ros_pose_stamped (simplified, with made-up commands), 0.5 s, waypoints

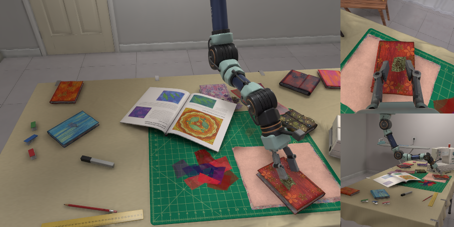R 600 153 71, 59 33 -74, 49 -87 1, 42. Camera 1079 -250 750, -76 5 -65, 8 100 -1
pose: {position: {x: 0.5997, y: 0.1527, z: 0.0707}, orientation: {x: -0.901, y: -0.239, z: -0.351, w: 0.090}}
gripper: {position: 0.0419}

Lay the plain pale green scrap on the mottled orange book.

pose: {position: {x: 0.4926, y: 0.1397, z: 0.1066}, orientation: {x: -0.904, y: -0.252, z: -0.331, w: 0.093}}
gripper: {position: 0.0599}
